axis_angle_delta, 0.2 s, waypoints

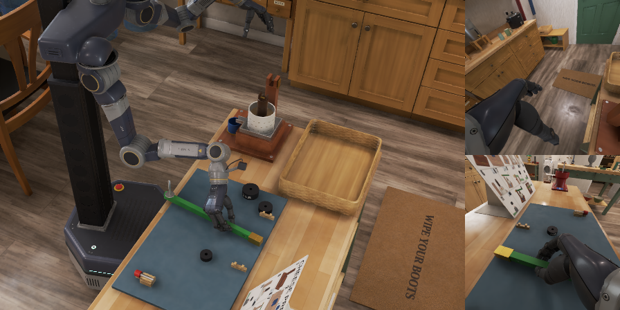R 541 -430 34, 47 -20 -86, -40 -92 0, 11, tips 15 33 124, 24 58 126, 6 59 125, -10 41 59, -21 40 54. L 524 348 292, 17 -27 -95, -82 -57 1, 96, tips 15 12 123, 21 -106 124, 4 -106 125, -13 -107 122, -28 -104 102. Base. Camera 695 -1633 1450, -9 73 -68, 99 15 3

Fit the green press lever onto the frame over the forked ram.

right position: 0.1 -0.1 2.6; rotation: -0.43 -0.90 0.13 0.2; gripper: 0.0; thumb: 0.3 1.9 -0.7; index: -0.1 -1.1 -0.4; middle: 0.0 -0.9 -0.4; ring: 0.0 0.1 -0.2; little: 0.0 0.0 -0.1
left position: 0.0 0.0 0.0
base: 0.0 0.0 0.0
